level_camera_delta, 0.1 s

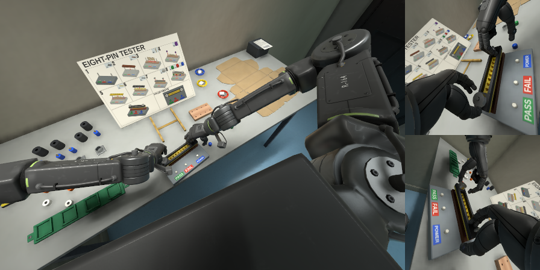R -22 549 287, -2 100 1, -99 -2 10, 43, tips 13 12 104, 20 67 105, 6 67 105, -8 34 55, -18 33 50. L -157 545 218, 1 100 -1, -2 -1 -100, 33, tips 9 -17 104, 20 -63 105, 6 -64 105, -8 -34 54, -18 -33 49. Base. Camera 1433, 0 86 51, 100 0 0

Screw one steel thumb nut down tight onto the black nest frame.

R502506500499500498501t500500500i500501500m500500502l500500500 L505500494500482500479t505485497i499506499m499505498r500500498l501500498 B500500500
